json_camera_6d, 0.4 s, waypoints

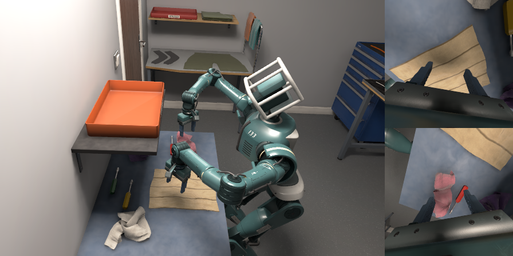R -27 20 1517, -6 83 56, -75 34 -57, 70. L -76 258 1264, -13 81 57, -76 -46 47, 76. Base. Camera 1028, 6 -83 -56
{"right": {"position": [-0.027, 0.020, 1.517], "rotation": [0.664, 0.449, -0.598, -0.746, 0.338, -0.574], "gripper": 0.070}, "left": {"position": [-0.076, 0.258, 1.264], "rotation": [-0.639, 0.371, -0.674, -0.758, -0.456, 0.467], "gripper": 0.076}, "base": [0.000, 0.000, 0.000]}

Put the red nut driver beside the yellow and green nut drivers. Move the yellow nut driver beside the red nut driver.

{"right": {"position": [-0.033, 0.032, 1.539], "rotation": [0.395, 0.532, -0.749, -0.916, 0.171, -0.362], "gripper": 0.060}, "left": {"position": [-0.127, 0.276, 1.267], "rotation": [-0.371, 0.475, -0.798, -0.913, -0.343, 0.220], "gripper": 0.068}, "base": [0.000, 0.000, 0.000]}
